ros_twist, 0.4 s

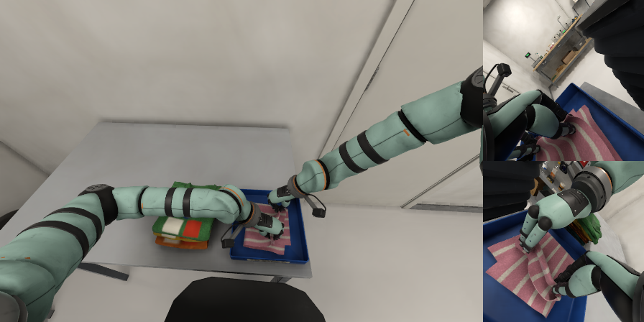R 389 -87 46, -1 -13 -99, 8 99 -13, 0, tips 13 32 106, 17 43 106, 3 40 106. L 302 -67 44, 0 -17 -98, 4 98 -17, 0, tips 13 -30 106, 17 -44 106, 4 -41 106. Base. Camera 124 6 595, 64 6 -77, 8 -100 -1

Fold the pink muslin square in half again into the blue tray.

right_twist: {linear: {x: -0.002, y: -0.028, z: -0.033}, angular: {x: -0.03, y: 0.00, z: 0.00}}
right_gripper: {position: 0.000}
right_thumb: {thumb_x: 0.000, thumb_y: 0.000, thumb_z: 0.000}
right_index: {index_x: 0.000, index_y: 0.000, index_z: 0.000}
right_middle: {middle_x: 0.000, middle_y: 0.000, middle_z: 0.000}
left_twist: {linear: {x: -0.004, y: -0.017, z: -0.030}, angular: {x: -0.07, y: 0.00, z: 0.00}}
left_gripper: {position: 0.000}
left_thumb: {thumb_x: 0.000, thumb_y: 0.000, thumb_z: 0.000}
left_index: {index_x: 0.000, index_y: 0.000, index_z: 0.000}
left_middle: {middle_x: 0.000, middle_y: 0.000, middle_z: 0.000}
cmd_vel: {linear: {x: 0.000, y: 0.000}, angular: {z: 0.000}}
